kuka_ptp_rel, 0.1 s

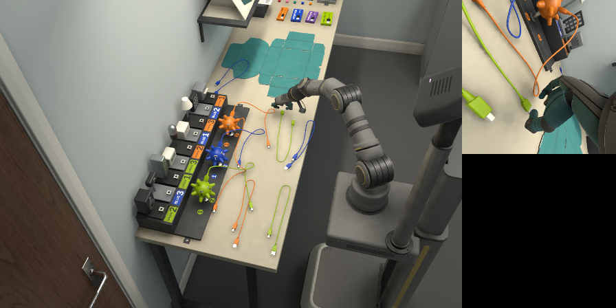R joints 56 54 3 74 50 26 -105, 461 -441 27, 2 -31 -95, 100 6 0, 16, tips 14 19 90, 14 59 92, 5 36 63. Torso joints 576. Base. Camera 180 1013 1491, 23 -60 -77, -96 -28 -7

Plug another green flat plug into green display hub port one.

PTP_REL {A1 0.39, A2 0.76, A3 0.61, A4 -0.05, A5 0.30, A6 -0.63, A7 -0.86}
GRIP(15.8)
